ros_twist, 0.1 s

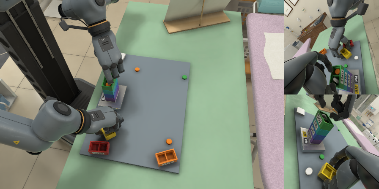R 537 -217 40, 2 0 -100, 45 89 0, 28, tips 17 25 123, 26 69 125, 6 69 125, -13 41 60. L 473 -86 129, 1 5 -100, -83 55 2, 15, tips 17 -24 107, 26 -68 109, 6 -44 74, -13 -40 66. Base. Camera 800 -404 674, -30 46 -83, 86 52 -2

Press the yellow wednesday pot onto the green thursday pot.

right_twist: {linear: {x: -0.003, y: 0.008, z: 0.079}, angular: {x: 0.00, y: 0.00, z: 0.30}}
right_gripper: {position: 0.013}
right_thumb: {thumb_x: 0.000, thumb_y: 0.000, thumb_z: 0.000}
right_index: {index_x: 0.000, index_y: 0.000, index_z: 0.000}
right_middle: {middle_x: 0.000, middle_y: 0.000, middle_z: 0.000}
right_ring: {ring_x: 0.000, ring_y: 0.000, ring_z: 0.000}
left_twist: {linear: {x: 0.006, y: 0.068, z: 0.059}, angular: {x: 0.04, y: -0.08, z: 0.00}}
left_gripper: {position: 0.015}
left_thumb: {thumb_x: 0.000, thumb_y: 0.000, thumb_z: 0.000}
left_index: {index_x: 0.000, index_y: 0.000, index_z: 0.000}
left_middle: {middle_x: 0.000, middle_y: 0.000, middle_z: 0.000}
left_ring: {ring_x: 0.000, ring_y: 0.000, ring_z: 0.000}
cmd_vel: {linear: {x: 0.000, y: 0.000}, angular: {z: 0.00}}
